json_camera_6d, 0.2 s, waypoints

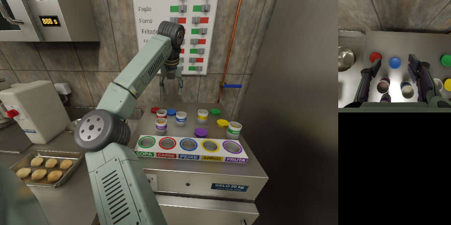R 11 -113 609, 2 58 81, 100 2 -3, 68. Base. Camera 343, 0 -87 -50
{"arm": {"position": [0.011, -0.113, 0.609], "rotation": [0.035, -0.815, 0.579, 0.999, 0.019, -0.034], "gripper": 0.068}, "base": [0.000, 0.000, 0.000]}

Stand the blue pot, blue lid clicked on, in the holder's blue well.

{"arm": {"position": [0.011, -0.086, 0.623], "rotation": [0.034, -0.814, 0.580, 0.999, 0.018, -0.033], "gripper": 0.068}, "base": [0.000, 0.000, 0.000]}
